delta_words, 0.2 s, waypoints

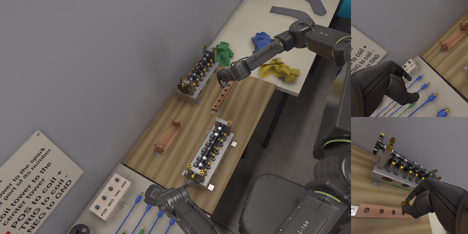R 133 992 835, -1 100 0, -52 -1 85, 3, tips 13 27 104, 13 48 106, 5 38 52, -8 35 48, -18 35 43. L -147 898 257, 0 100 0, 84 1 -54, 20, tips 13 -17 104, 13 -62 105, 6 -36 62, -9 -34 56, -18 -33 50. Base. Camera 1108, -8 83 55, 99 10 0

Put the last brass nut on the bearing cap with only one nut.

R left 10 up 26 near 60 ccw 11 close 3t502513495i502487495m500499501r499501499l500500500 L right 0 open 1t500501500i500500500m500499500r500500500l500500500 B500500500
